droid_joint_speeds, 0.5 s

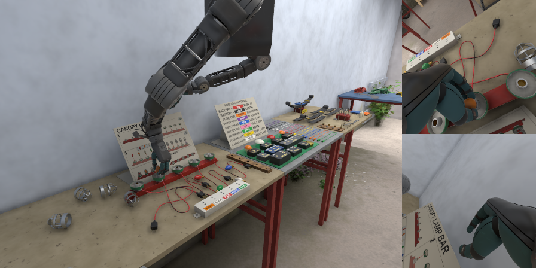R joints -59 23 7 134 -4 -2 22, 319 -273 327, 57 10 -81, 80 15 58, 16, tips 15 25 125, 15 69 126, 7 44 74, -10 40 66. L joints 44 6 -100 65 59 -77 -152, 352 4 82, 24 -23 -94, 69 -65 33, 18, tips 15 -29 124, 23 -61 125, 5 -62 125, -10 -43 56. Torso joints 671. Base. Camera 189 993 588, -4 -95 -32, -100 5 -2

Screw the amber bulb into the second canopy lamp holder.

[0.01, 0.00, 0.00, 0.00, 0.00, 0.00, 0.00, 0.83, 0.000, 0.000, 0.000, 0.000, 0.000, 0.000, 0.000, 0.000, 0.000, 0.000, 0.000, 0.000, -0.11, 0.04, 0.23, -0.04, 0.08, 0.09, 0.75, 0.66, 0.001, 0.052, 0.011, 0.003, -0.037, 0.006, 0.000, -0.035, 0.007, 0.000, 0.002, 0.004, 0.001, 0.000, 0.000, 0.000]
